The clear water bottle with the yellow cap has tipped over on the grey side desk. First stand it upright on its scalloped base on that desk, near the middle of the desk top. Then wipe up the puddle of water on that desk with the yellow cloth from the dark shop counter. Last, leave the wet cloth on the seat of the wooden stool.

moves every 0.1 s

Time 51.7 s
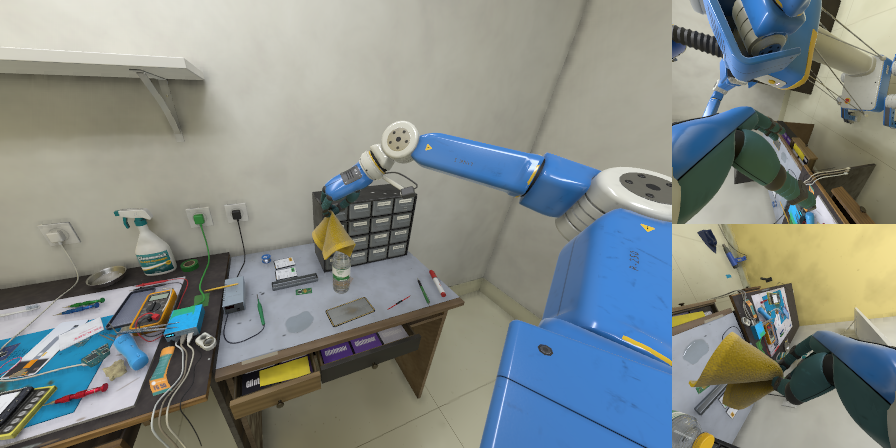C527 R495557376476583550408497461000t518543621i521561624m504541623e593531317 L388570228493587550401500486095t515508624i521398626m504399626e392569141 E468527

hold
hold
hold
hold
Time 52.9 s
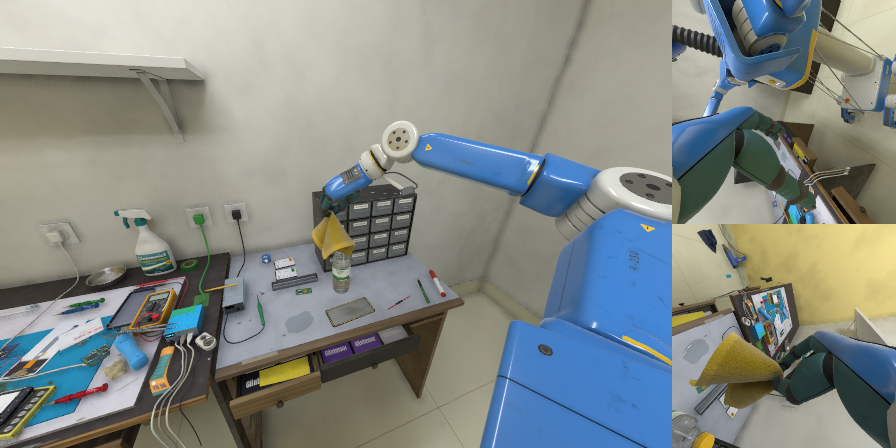C527 R495557376475583550408497461000t518543621i521561624m504541623e593531317 L388570228493587550401500486095t515508624i521398626m504399626e392569141 E468527

hold
hold
hold
hold
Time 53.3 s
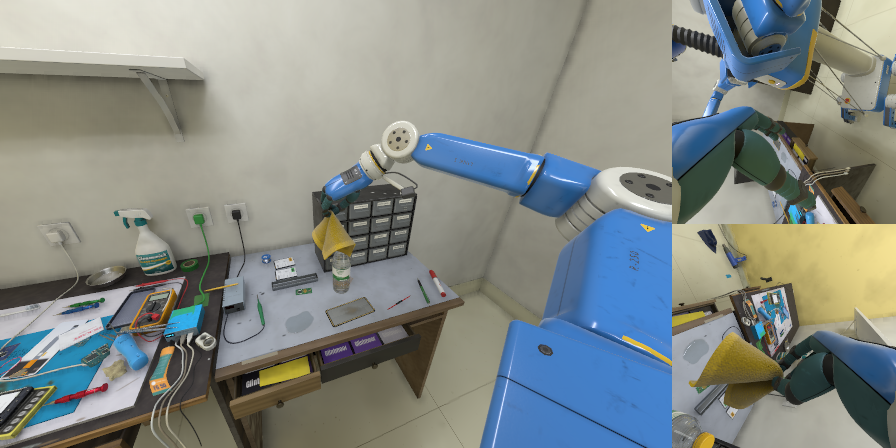C527 R495557376475583550408497461000t518543621i521561624m504541623e593531317 L388570228493587550401500486095t515508624i521398626m504399626e392569141 E468527

hold
R493508497500498500500
R484520495499496500500
R473533493499493499500
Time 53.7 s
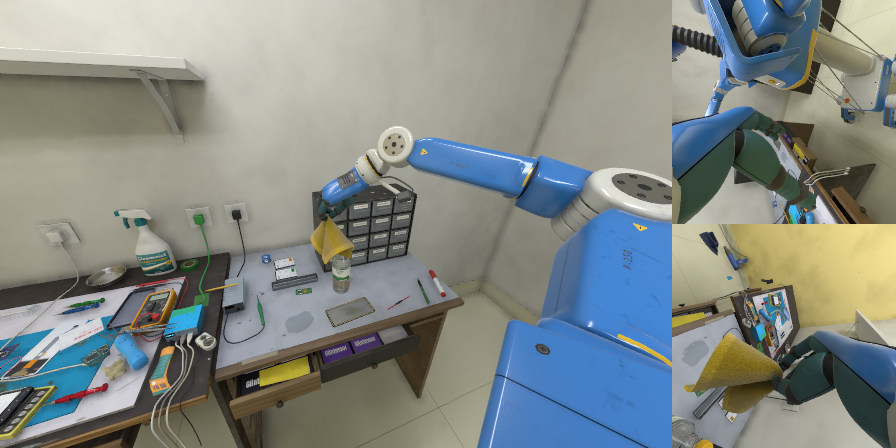C527 R492561376474583549409496459000t518543621i521561624m504541623e591532318 L388570228493587550401500486095t515508624i521398626m504399626e392569141 E468527

R467540492499491499500
R465544491499490499500
R467546491499491500500
R474548492499492500500
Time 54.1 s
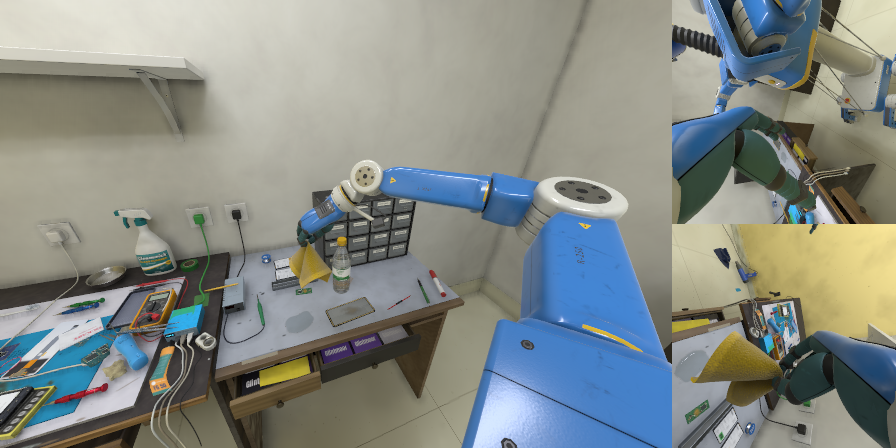C527 R480576372470584545414497448000t518543621i521561624m504541623e584537326 L388570228493587550401500486095t515508624i521398626m504399626e392569141 E468527

R481552494499494500500
R486554496499495500500
R489555497500496500500
R491554497500497500500
